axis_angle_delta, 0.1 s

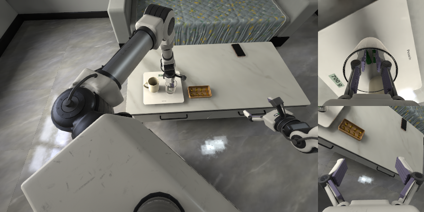R 572 -116 826, 56 56 -61, 83 -36 43, 96. L 559 330 553, 6 -16 -99, -94 -33 0, 20. Camera 102 42 1338, 32 29 -90, 67 -75 0

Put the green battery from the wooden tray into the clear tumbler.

right position: 0.0 0.0 0.0; rotation: 0.54 -0.84 0.03 0.1
left position: 0.0 0.0 0.6; rotation: 0.21 -0.92 -0.33 0.1
